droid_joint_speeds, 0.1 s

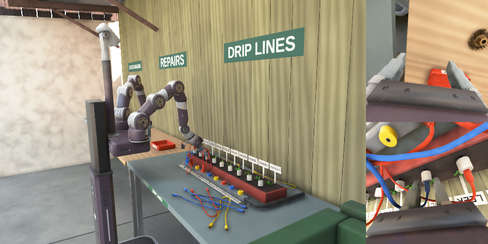R joints -8 48 2 124 28 -33 -3, 510 -182 114, 58 -18 -80, 29 96 0, 32. L joints 43 23 26 104 0 27 -43, 323 434 155, 0 0 -100, 0 100 0, 94. Torso joints 777. Base. Camera -421 -1693 636, 45 88 -17, 89 -46 -4

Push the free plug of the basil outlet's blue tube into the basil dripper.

[0.20, -0.67, -0.03, 0.51, -0.41, 0.51, 0.09, 0.66, 0.00, 0.00, 0.00, 0.00, 0.00, 0.00, 0.00, 0.00, 0.000, 0.000, 0.000, 0.00]
